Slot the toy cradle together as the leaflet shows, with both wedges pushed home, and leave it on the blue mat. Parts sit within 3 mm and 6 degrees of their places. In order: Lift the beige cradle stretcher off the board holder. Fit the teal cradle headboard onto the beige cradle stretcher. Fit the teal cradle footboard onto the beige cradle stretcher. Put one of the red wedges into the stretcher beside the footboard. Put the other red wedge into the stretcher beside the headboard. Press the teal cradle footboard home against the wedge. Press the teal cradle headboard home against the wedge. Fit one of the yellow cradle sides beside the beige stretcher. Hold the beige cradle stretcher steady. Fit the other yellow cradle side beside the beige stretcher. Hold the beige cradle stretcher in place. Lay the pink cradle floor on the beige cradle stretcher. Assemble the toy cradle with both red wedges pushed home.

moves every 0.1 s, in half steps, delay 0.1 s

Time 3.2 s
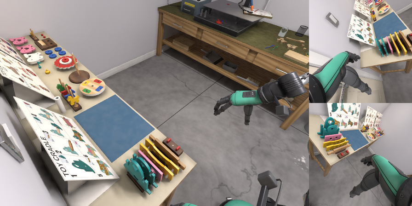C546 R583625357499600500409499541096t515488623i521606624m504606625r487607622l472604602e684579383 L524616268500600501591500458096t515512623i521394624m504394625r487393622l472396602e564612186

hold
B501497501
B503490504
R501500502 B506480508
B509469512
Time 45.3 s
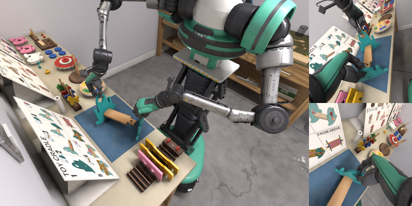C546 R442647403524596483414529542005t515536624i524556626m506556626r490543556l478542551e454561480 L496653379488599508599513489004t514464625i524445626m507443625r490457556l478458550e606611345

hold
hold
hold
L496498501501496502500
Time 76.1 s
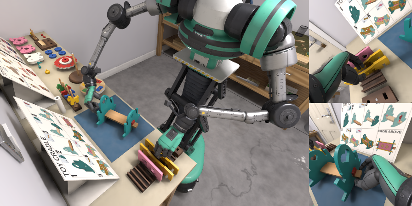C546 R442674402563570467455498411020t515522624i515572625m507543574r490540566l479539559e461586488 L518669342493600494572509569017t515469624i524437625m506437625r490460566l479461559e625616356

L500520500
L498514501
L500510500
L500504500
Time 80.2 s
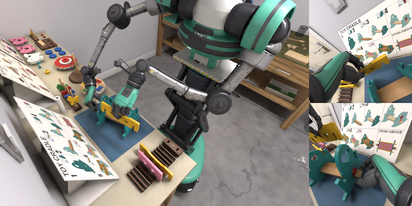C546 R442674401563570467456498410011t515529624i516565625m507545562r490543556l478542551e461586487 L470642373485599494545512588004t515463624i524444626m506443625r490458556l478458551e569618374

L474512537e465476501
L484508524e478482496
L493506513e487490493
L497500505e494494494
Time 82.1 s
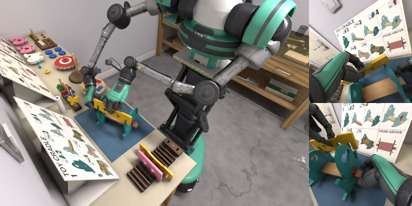C546 R442673401563570467456498410011t515529624i516565625m507545562r490543556l478542551e461586487 L461649382484598490538515591004t515463624i524444626m506443625r490458556l478458551e556609373

L493506504496500493500e483484505
L492502502497500497500e484484503
L494504502497500497500e485484500
L498504501498500494500e489486499
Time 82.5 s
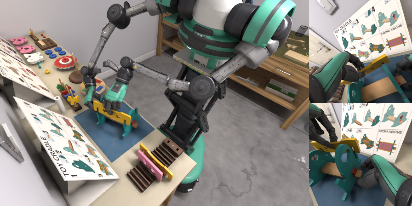C546 R442674402563570467456498410011t515529624i516565625m507545562r490543556l478542551e461586487 L460651383490598486539517591004t515463625i524444626m506443625r490457556l478458551e552605375

L502506499498500494500e493490498
Le497494497
hold
hold
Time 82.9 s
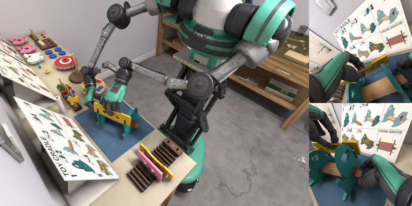C546 R442674401563570467456498410011t515529624i516565625m507545562r490543556l478542551e461586487 L460652383493599485539517590004t515463625i524444626m506443625r490457556l478458551e550603375

L502500499
L502504499
L501510502
L501512502e497496499
L500512500e497492497
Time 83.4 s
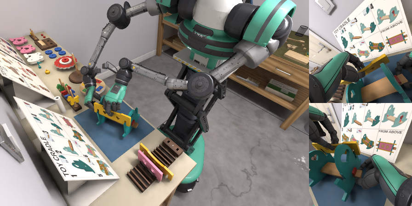C546 R442674401563570467456498410011t515529624i516565625m507545562r490543556l478542551e461586487 L460653383493599485539517590004t515463625i524444626m506443625r490457556l478458551e550603375

L499510498e497494497
L500510500e497496499
L501510502e497498499
L503506501e497494497
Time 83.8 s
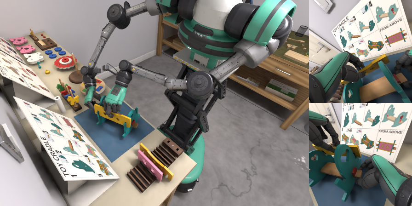C546 R442674401563570467456498410011t515529624i516565625m507545562r490543556l478542551e461586487 L460656383493599485539517590004t515463625i524444626m506443625r490457556l478458551e550602374

L503504503e496494495
L503502503e496492495
L503504501503500497500e496494495
L499504498511500495500e498492492
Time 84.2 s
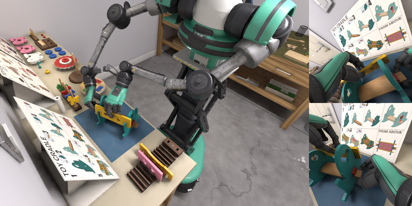C546 R442674401563570467456498410011t515529624i516565625m507545562r490543556l478542551e461586487 L460657384493599485539517590004t515463625i524444626m506443625r490457556l478458551e549601374

L496508495518500490500
L497508497515500493500e495488491
L499510498509502495500e495488491
L501510497e496494495
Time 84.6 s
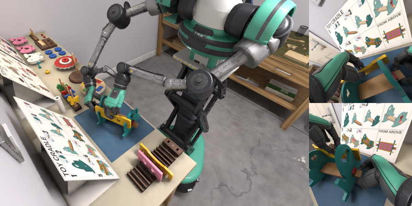C546 R442674401563570467456498410011t515529624i516565625m507545562r490543556l478542551e461586487 L460658383497600494540507591004t515463625i524444626m506443625r490457556l478458551e548599372

L500510500502500499500
L501512502
Rt502511497 L500512500
L500512500
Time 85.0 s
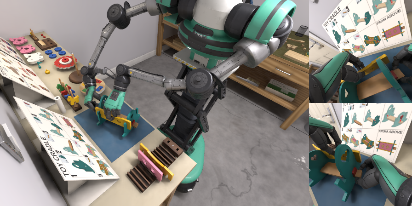C546 R442674401563570467456498410011t515529624i516565625m507545562r490543556l478542551e461586487 L460661383498600495540505591004t515463625i524444626m506443625r490457556l478458551e548599372

L500510500
L500510500
L502506499
hold
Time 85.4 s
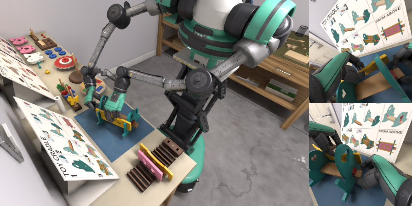C546 R442674401563570467456498410011t516529624i516565625m507545562r490543556l478542551e461586487 L460663383498600495540505591004t515463625i524444626m506443625r490457556l478458551e548599373

L500500500
L500500500
hold
hold
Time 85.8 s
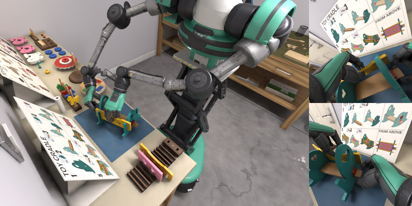C546 R442674401563570467456498410011t516529624i516565625m507545562r490543556l478542551e461586487 L460663383498600495540505591004t515463625i524444626m506443625r490457556l478458551e548599373

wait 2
Lt501492498i499504499m500503499
Lt500498500i500501500m500501500
Lt500501500i500499500m500499500
Lt500502500i500499500m500499500
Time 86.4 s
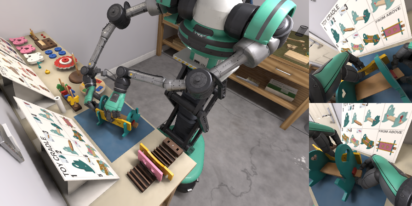C546 R442674401563570467456498410011t516529624i516565625m507545562r490543556l478542551e461586487 L460663383498600495540505591006t515464625i524443626m507442626r490457556l478458551e548599373

Lt500502499i500498499m500498499
Lt500502500i500498500m500497500
Lt500505500i500495500m500495500r500501502l500501501
Lt500504500m500497500r500503503l500501503
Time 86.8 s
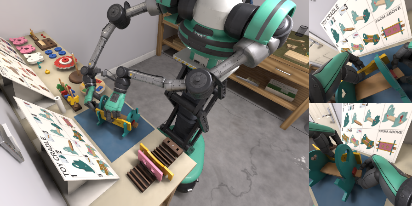C546 R442674401563570467456498410011t516529624i516565625m507545562r490543556l478542551e461586487 L460663383498600495540505591011t515466625i524441626m507439625r490457556l478458551e548600373

Li499497500r500502506l500501503
Lr500501504l501501506
hold
Lr500500502l501501504
